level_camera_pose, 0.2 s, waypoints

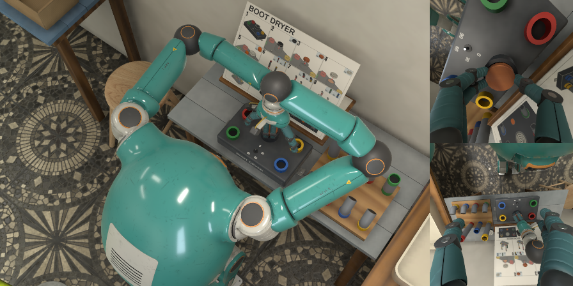R 81 1292 668, 0 100 0, -77 0 63, 126, tips 0 -75 146, 12 74 147, -12 74 147. L 97 1594 851, 0 100 -4, 14 4 99, 41, tips 0 29 145, 12 -29 146, -12 -29 146. Base. Camera 1701, -5 89 44, 100 6 0
R520823417500600500423500563126t500500500i500500500m500500500 L524899463500600496514504599041t500500500i500500500m500500500 B500500500

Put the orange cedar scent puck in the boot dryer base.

L524899463500600496514504599028t500501500i500499500m500499500
